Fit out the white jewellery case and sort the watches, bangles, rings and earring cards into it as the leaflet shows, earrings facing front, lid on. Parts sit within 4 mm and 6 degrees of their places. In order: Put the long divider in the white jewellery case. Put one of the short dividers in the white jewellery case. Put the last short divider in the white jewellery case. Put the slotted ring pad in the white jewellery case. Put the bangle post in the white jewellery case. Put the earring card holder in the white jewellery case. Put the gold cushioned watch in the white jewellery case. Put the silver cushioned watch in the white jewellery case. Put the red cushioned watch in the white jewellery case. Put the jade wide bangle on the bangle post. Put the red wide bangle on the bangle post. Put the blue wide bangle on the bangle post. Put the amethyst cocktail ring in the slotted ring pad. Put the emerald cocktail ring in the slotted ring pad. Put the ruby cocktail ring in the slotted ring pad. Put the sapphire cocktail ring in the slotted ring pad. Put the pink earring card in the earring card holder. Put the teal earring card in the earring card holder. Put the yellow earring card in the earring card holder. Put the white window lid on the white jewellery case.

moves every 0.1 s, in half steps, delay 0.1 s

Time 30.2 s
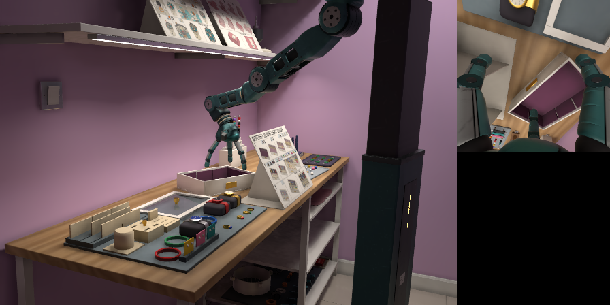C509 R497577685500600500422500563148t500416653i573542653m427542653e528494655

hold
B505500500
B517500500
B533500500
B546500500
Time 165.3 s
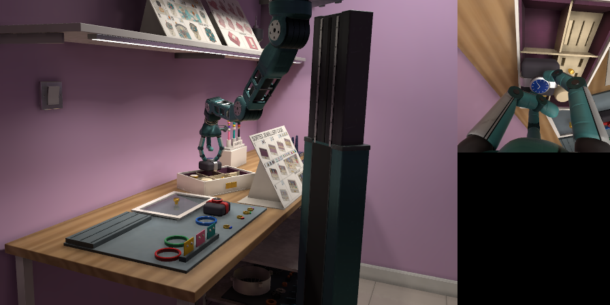C509 R478580735499600499523499403040t500529607i524514654m476514654e514520660

hold
hold
R501502498500502497500
R502508497501502496500
R502516497501502496500
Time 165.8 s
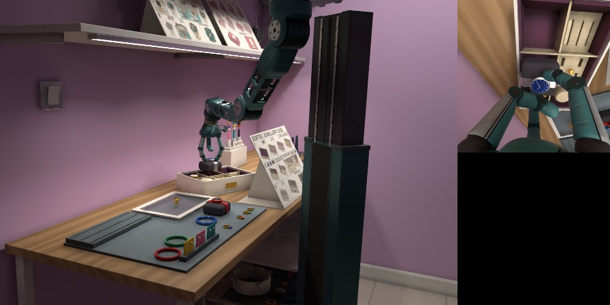C509 R478581735501600500523499403040t500530607i524514654m476514654e514520660

R500524497
R498526499
R500528500
R500528500
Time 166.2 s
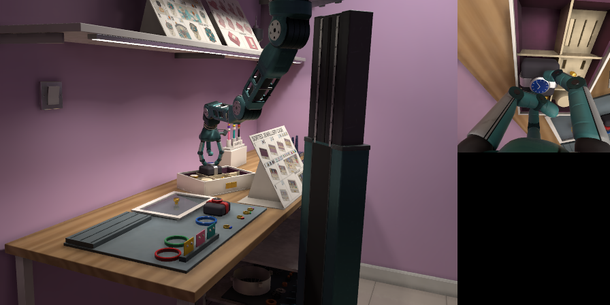C509 R478586734502600499522499402040t500529607i524514654m476514654e514520660

R500528500
R500526500
R500526500
R502526501
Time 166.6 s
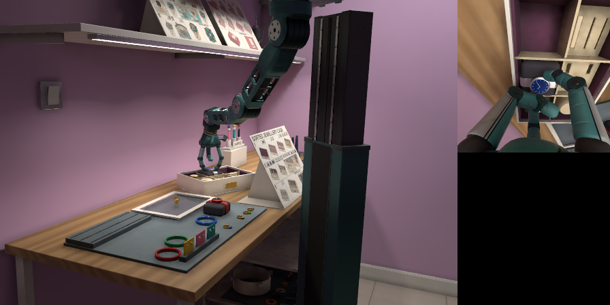C509 R478593734502600499522499402040t500530607i524514654m476514654e513518662

R500524500
R500514500
R500504500
hold
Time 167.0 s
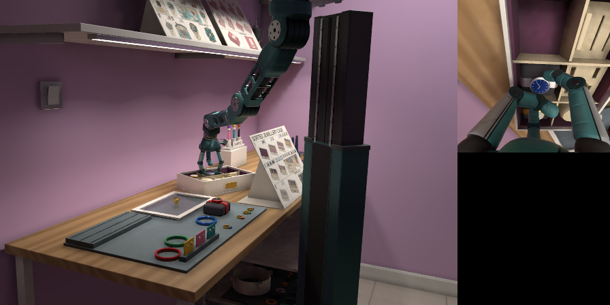C509 R478596734502600499522499402040t500530607i524514654m476514654e512517663

hold
Ri511506500m489506500
Ri512507500m488507500
Ri512507499m488507499
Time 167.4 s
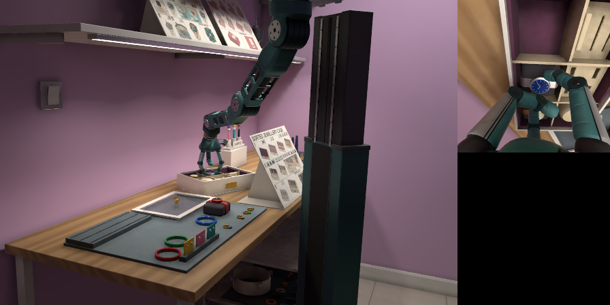C509 R478596734502600500522499402049t500529607i529517654m470517654e512517663

hold
Ri500500499m500500499
Ri497498500m504498500
Ri496498500m507496500
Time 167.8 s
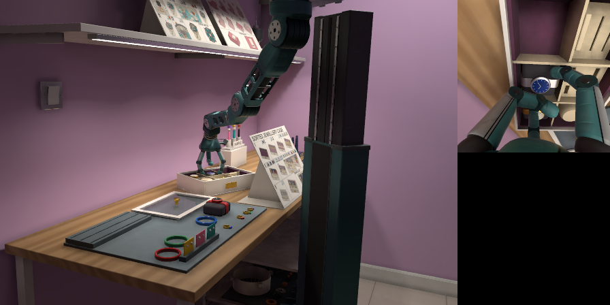C509 R478596734502600500522499402056t500530607i535520653m466520653e512517663

Rm504498500
Rm501500500
Rm498501500
hold
